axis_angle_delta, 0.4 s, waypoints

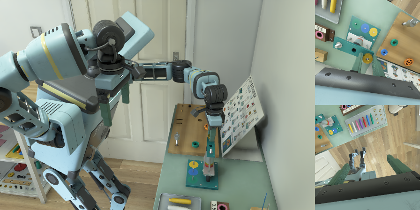R 328 -281 509, 0 0 -100, 0 -100 0, 110. L 568 80 195, 0 0 -100, -31 95 0, 27. Base. Camera 633 -846 904, -27 81 -52, 95 30 -2

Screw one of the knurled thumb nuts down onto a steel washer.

right position: 0.0 0.0 0.0
left position: 0.0 0.0 -0.2; rotation: 0.00 0.00 -1.00 48.6; gripper: 0.0
base: 0.0 0.0 0.0
